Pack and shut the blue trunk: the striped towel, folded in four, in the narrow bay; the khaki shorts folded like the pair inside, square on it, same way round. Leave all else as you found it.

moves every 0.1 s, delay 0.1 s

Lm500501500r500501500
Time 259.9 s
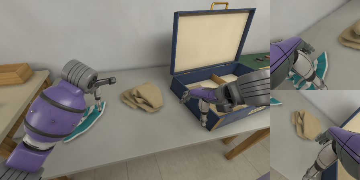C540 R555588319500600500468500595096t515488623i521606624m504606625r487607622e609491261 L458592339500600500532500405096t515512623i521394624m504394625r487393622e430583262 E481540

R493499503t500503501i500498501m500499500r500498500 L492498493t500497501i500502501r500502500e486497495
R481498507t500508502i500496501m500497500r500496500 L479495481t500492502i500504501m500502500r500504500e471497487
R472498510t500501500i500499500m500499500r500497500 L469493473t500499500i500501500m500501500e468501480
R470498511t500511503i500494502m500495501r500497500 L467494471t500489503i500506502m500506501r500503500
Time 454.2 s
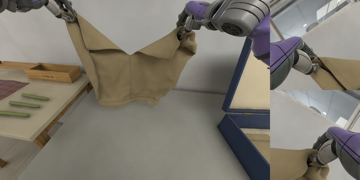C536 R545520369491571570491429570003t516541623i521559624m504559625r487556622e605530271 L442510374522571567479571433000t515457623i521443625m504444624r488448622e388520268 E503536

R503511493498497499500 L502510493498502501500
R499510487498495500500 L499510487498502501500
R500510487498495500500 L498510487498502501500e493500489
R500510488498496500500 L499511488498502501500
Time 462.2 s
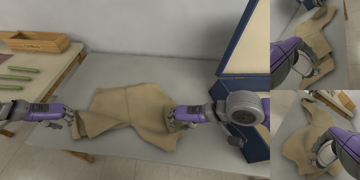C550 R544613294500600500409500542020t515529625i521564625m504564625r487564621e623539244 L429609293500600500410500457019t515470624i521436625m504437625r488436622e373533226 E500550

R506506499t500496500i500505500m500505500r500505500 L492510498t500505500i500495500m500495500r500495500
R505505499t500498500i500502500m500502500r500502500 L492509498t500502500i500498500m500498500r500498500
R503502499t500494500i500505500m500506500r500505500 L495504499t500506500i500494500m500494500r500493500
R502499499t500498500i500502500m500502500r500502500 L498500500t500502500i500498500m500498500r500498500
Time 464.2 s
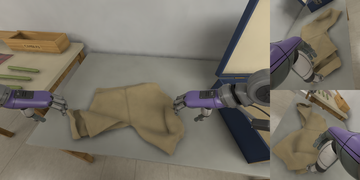C550 R548595298500600500409500542053t515513624i521581625m504581625r487581622e624534240 L424594298500600500410500457053t515487624i521419626m504419625r487419622e373531224 E500550

R501483505t500504500i500497500 L500485505
Rt500499500i500499500m500499500
hold
Ri500501500
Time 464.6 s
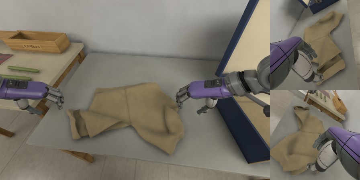C550 R549588300500600500409500542049t515515624i521578625m504579625r488580622e624533241 L424588300500600500410500457050t515486624i521421626m504420625r487420622e373531225 E500550

hold
R500500500
R499501510500502500500 L500501510500498500500
R498502528500506500500 L500502527500494500500
R497503541500509500500e490502531 L499503540499491500500
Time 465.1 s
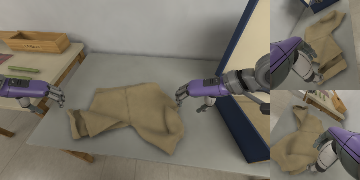C550 R549588304500600500410500544050t515514624i521579625m504579625r488580622e624534242 L424588304500600500411500455050t515486624i521421626m504420625r487420622e373531227 E500550

R496504545500510500500e489501532 L499504544500490500500
R496503544500510500500 L500503542501490500500
R497503543500510500500 L500503541501490501500e507499533
R497503545501510500500 L500503543500490501500e509497533
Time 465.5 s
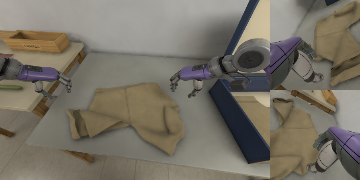C550 R547589323500600499418500557050t515514624i521579625m504579625r488580622e619535255 L424589321501600499418500442050t515486624i521421626m504420625r487420622e375532241 E500550

R497503545501510499500 L500502544501490500500
R496503545501510499500 L500504543501490500500
R496503544501510500500 L499504541501490500500
R497503544501510500500 L499503542501490500500
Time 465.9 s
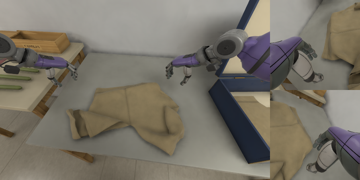C550 R545591342500600499427501569050t515514624i521579625m504579625r488580622e612536268 L424591340500600499428500431050t515486624i521421626m504420625r487420622e380532255 E500550

R497503543501510500500e478501525 L500503542500490501500
R497503544501510500500e475500526 L500503542500490501500
R497503545501510500500e472501526 L500503543501490500500
R497503534501508500500 L500503532501493500500
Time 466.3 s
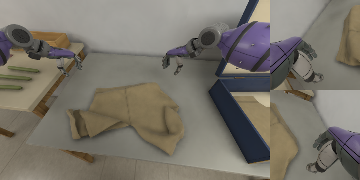C550 R544592361500600499438501579050t515514624i521579625m504579625r488580622e601537280 L424592359500600499439499421050t515486624i521421626m504420625r487420622e388533269 E500550

R499501516 L500501515
L499500503501499501500
R500499500
hold
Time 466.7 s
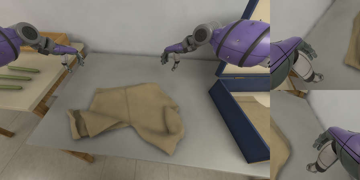C550 R544593368500600500442500582050t515514624i521579625m504579625r488580622e595538285 L424593365500600500443500418050t515486624i521421626m504420625r487420622e393534276 E500550

hold
hold
R490503488500493500500i500501500 L513503498500505500500
R478507477500486500500t500499500m500501500r500501500 L527507496500510500500t500501500i500499500m500499500r500499499
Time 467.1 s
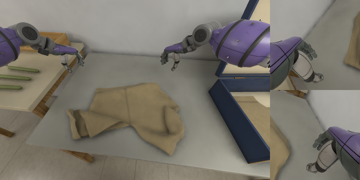C550 R543593367500600500441500581050t515514624i521579625m504579625r488580622e595538285 L424593365500600500442500418050t515486624i521421626m504420625r487420622e393534276 E500550

R474509474500484500500 L532509495500512500500e507502507
R474509475500484500500i500501500m500502500 L531509495500512500500t500502500r500499500e508502508
R474509474500484500500t500499500m500501500 L531509496500512500500t500501500i500499500e510504510
R474509474500484500500t500498500i500502500m500501500r500501500 L532510495500512500500t500501500i500499500m500499500r500499500
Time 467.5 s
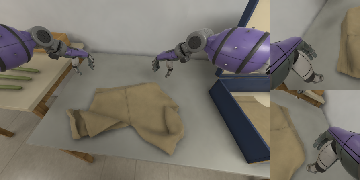C550 R530597355500600501422500562052t515513624i521580625m504581625r488581622e596541284 L440597363500600500427500432053t515487624i521420626m504419625r487419622e397536280 E500550

R474509474499484500500 L531509495500512500500t500501500
R474508474499484500500m500501500r500501500 L531508496500512499500i500499500m500499500r500499500
R473509474500484500500r500501500e495503503 L531509496500512499500t500501500i500499500m500499500
R474509474500484500500t500499500i500501500m500501500r500501500 L531509495500512500500t500501500i500498500m500499500r500499500
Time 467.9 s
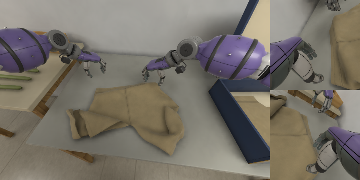C550 R520601345500600500410500544055t515512624i521582625m504582625r488582622e595543284 L452601361500600500417500444054t515488624i521419626m504419625r487418622e401538283 E500550

R474509474500484500500m500501500r500501500 L531509495500512500500t500501500m500499500
R474510474499484500500t500499500i500501500m500501500r500501500 L531509496500511500500t500502500m500499500r500499500
R473509474499484501500t500499500m500501500r500501500 L532509496500512500500m500499500e519504512
R474508474500485501500t500499500i500501500m500501500r500501500 L530509496500512500500i500499500m500499500r500499500
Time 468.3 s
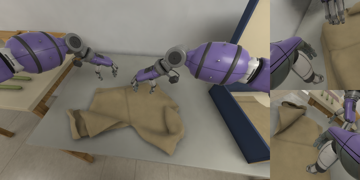C550 R507605332500600500402500518057t515511624i521583625m504583625r488583622e590547287 L467605359500600500407500463057t515489624i521417626m504417625r487417622e410542289 E500550

R474509473500484500500t500499500m500501500r500501500 L531508496500512500500m500499500r500499500
R474509474500484500500t500499500i500502500m500501500r500502500 L532509495500512500500t500501500i500499500m500499500r500498500
R474509474500484500500t500499500m500501500r500501500 L532509495500512500500m500499500r500499500
R476509476500485500500e483504508 L528509496500510500500
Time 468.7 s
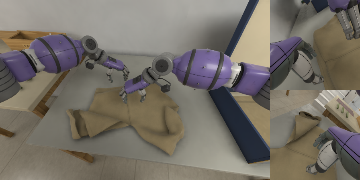C550 R496609320500600501400500494059t515510625i521584625m504584625r488585622e584550290 L481609357500600500402500480059t515490624i521416626m504416625r487415622e419546294 E500550

R484510485499490500500 L519509497500506500500
R495510496 L506510499500502500500
R500510499500500500500 L500511500
R501510500 L499511500
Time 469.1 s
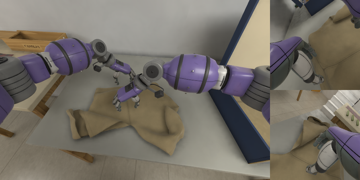C550 R492613316500600500401500485059t515510625i521585625m504584625r488585622e580552291 L485614356500600500401500486059t515490624i521416626m504416625r487415622e424549295 E500550

R501511501 L500511500
R500511500 L500511500
R500511500 L500511500
R500511500 L500510500e503502500
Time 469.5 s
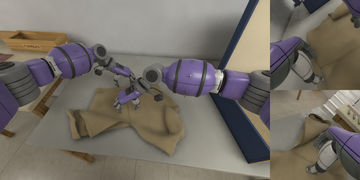C550 R492618317500600500401500486059t515510625i521585625m504584625r488585622e580555291 L485618356500600500401500486059t515490624i521416626m504416625r487415622e425551295 E500550

R500511500 L500511500
R500510500 L500510501
R500511500 L500511500
R500511500 L500511500
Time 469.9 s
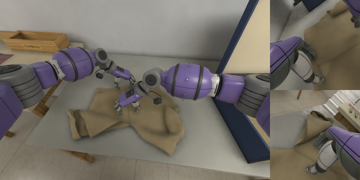C550 R492623317500600500401500486059t515510625i521585625m504584625r488585622e579557290 L485623356500600500401500486059t515490624i521416626m504416625r487415622e427553295 E500550

R500511500 L500511500
R500510500 L500510500
R500506500
hold
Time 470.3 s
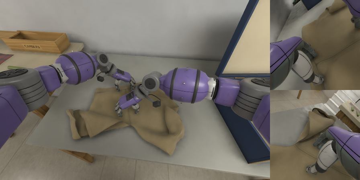C550 R492627317500600500401500486060t515510625i521585625m504584625r488585622e578560290 L485627356500600500401500486059t515490624i521416626m504416625r487415622e429556294 E500550

L500502500m500499500
hold
Rt500502500i500498500m500499500r500498500 Lt500499500r500502500
R500501500t501506500i499497500r500494500 Lt501494500i500503500m500501500r500506500
Rt501511499i499494500m500497500 Lt501488499i499506499m500503500
R500502500t501515498i499492499m500495499r500495500 Lt501485498i499508499m500505500
Rt501514498i500491499m500494499r500496500 L499502500t501487498i500509499m500506500r500504500
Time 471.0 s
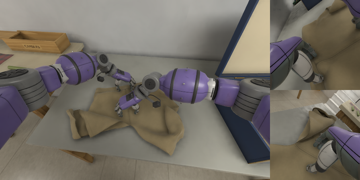C550 R492627317500600500401500486053t515514624i521582625m504583625r488580622e578560289 L486627356500600500401500486053t515485624i521418625m504417625r487420622e429556295 E500550

Rt500511498i500492499m500494499r500495500 Lt500490499i500508500m500507500r500505500
Rt500505500m500495500r500495500 Lt500496500r500506500
Rt500501500m500496500r500495500 Lt500499500m500504500r500505500
Rt500497501i500499501m500498501r500498500 Lt500503501i500501500m500501500r500502500
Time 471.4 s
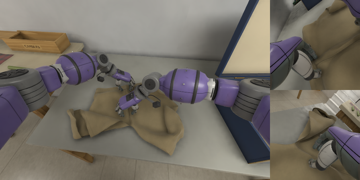C550 R492627317500600500401500486032t516528622i521574624m504577624r488574622e578560289 L486627356500600500401500486032t516472623i521427625m504424625r487425622e429556294 E500550

Rt499493501i500502501m500500501r500502500 Lt499507501i500498500r500498500
Rt499490502i500503501m500501501r500505500 Lt499509501i500497500m500499500r500496500
Rt499491501 Lt500508501i500497501m500499501r500496500
Rt500493501i501503500 Li500497501m500499501
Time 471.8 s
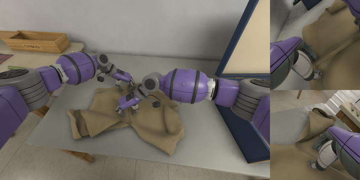C550 R492627317500600500401500486037t515522624i521574625m504576625r488575622e578560290 L486627356500600500401500486038t515478624i521426625m504425624r487426622e429556295 E500550

Rt500494500i501503500m500501500 Li500497500m500499501
Ri501503500 Lt500501500i500497500
Rt500499500i500501500r500497500 Lt500498500i500499500m500501500r500502500
Rt500507500i500497500m500499500r500494500 Lt500495499i500503500r500507500
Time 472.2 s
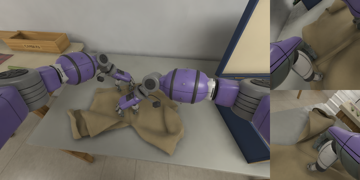C550 R492627317500600500401500486045t515516624i521576625m504576625r488577622e578560290 L485627356500600500401500486044t515483624i521424625m504424625r487423622e429556295 E500550

Rt501512499i500494500m500497500r500494500 Lt500490499i500506500m500502500
Rt501516497i500492499m500496499 Lt501486498i500508499m500503500r500504500
Rt501514497i500492498m500495499r500497500 Li500508499m500504499r500502500
Rm500495499r500497500 Lt501491498i500507498m500505499r500503500
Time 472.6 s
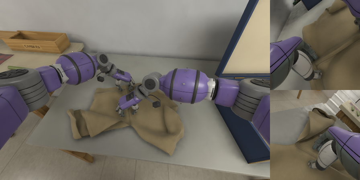C550 R492627317500600500401500486028t516529623i521571625m504574625r488571622e578560289 L486627356500600500401500486029t516471623i521430625m504426625r487430622e429556294 E500550

Ri500495499m500496500r500497500 Lt500496499i500505499r500504500
Rt500503500m500496500r500497500 Lt500499500i500503500m500503500r500504500
Rt500503500i500497500 Lt500499500i500503500
Rt500504500i500497500m500496500r500497500 Lt500496499i500504499m500503500r500502500
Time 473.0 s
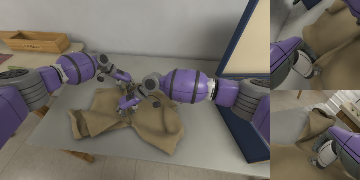C550 R492627317500600500401500486018t516535622i521565624m504569624r488567622e578560289 L485627356500600500401500486019t516467622i521434624m504431624r487434622e429556294 E500550

Rt500504499i500496500m500496500r500497500 Lt500495499i500505499m500503500r500502500
Rt500505499i499496500m500496500r500497500 Lt500494499m500503500
Ri499496500m500496500r500497500 Li500504500m500503500r500502500
Rt500504499 Lt500496499i500504500r500502500
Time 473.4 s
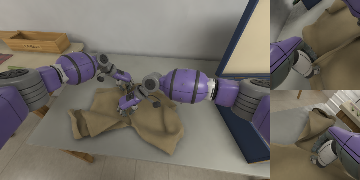C550 R492627317500600500401500486011t516538621i521562624m504566624r488564622e578560289 L485627356500600500401500486013t516463622i521438624m504433624r487436622e429556294 E500550

Rt500504499i500497499m500496499r500497500 Lt500496499i500504499m500503500r500503500
Ri500497499m500496499 Li500504499m500503500
Rr500498500 Lt500497499i500504499r500502500
Rt500502500r500498500 Lt500497499m500502500
Rt500503500i500498500m500497500 Lt500496499m500502500r500502500
Li500503499
